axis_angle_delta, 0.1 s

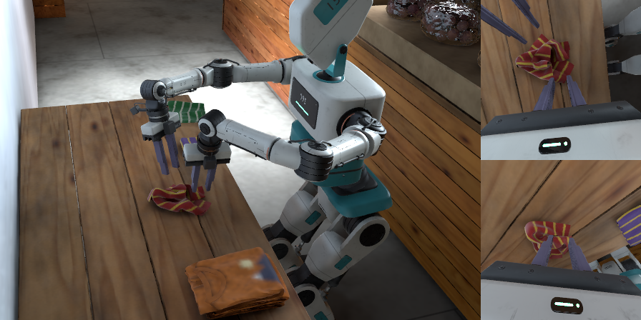R 574 -21 889, -15 19 -97, -78 -63 0, 40. L 509 120 900, 4 -25 -97, -100 1 -5, 31. Base. Camera 864 1447 1864, -29 -80 -53, -95 30 6

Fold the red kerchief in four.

right position: 0.1 0.4 -0.4; rotation: 0.74 0.67 -0.03 1.1
left position: -0.8 -2.1 -0.7; rotation: -0.18 0.93 -0.32 1.8
